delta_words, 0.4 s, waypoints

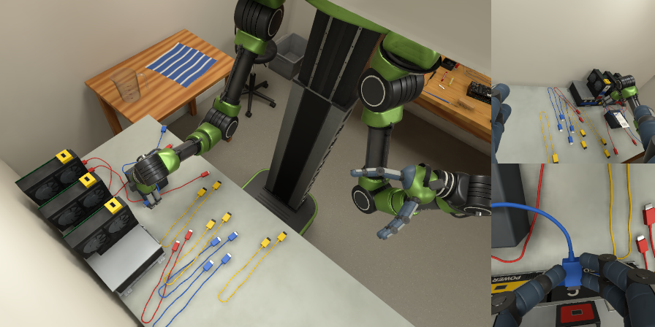R -268 954 466, 0 99 -13, 78 -8 -62, 13, tips 0 -16 144, 12 15 146, -12 14 146. L 330 589 300, -91 29 -29, -39 -34 86, 126, tips 0 75 145, 12 -74 147, -12 -74 147. Base. Camera 1934, 6 83 55, 100 -7 0

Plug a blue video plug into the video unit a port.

R left 15 down 47 near 15 tipnear 1 close 13t500529485i500473486m500473485 L right 0 B500500500
